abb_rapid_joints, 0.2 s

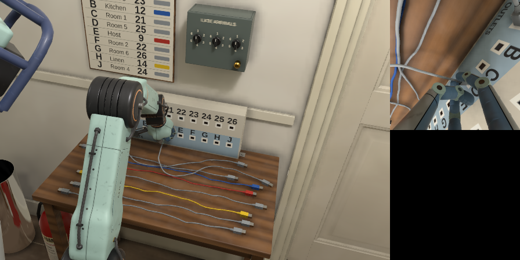R joints -5 14 101 -10 23 11, 593 38 63, 50 -1 -87, 87 3 50, 15, tips 0 26 111, 10 5 147, -9 4 147. Torso joints 83. Base. Camera -409 -289 843, 80 17 -57, 24 -97 6
MoveAbsJ [-5.0,13.6,101.3,-10.2,22.7,11.5], vmax, fine, tool0;
g_MoveTo 14.7;
Set_thumb [0.0,25.7,111.2];
Set_index [9.7,4.7,147.1];
Set_middle [-8.8,4.0,146.5];
Set_torso [83.3];
Set_base [0.0,0.0,0.0];

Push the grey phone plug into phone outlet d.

MoveAbsJ [-5.1,14.2,100.4,-10.2,23.0,11.4], vmax, fine, tool0;
g_MoveTo 0.0;
Set_thumb [0.0,25.6,110.8];
Set_index [-2.0,4.1,141.6];
Set_middle [1.4,5.2,142.2];
Set_base [0.1,0.0,0.0];
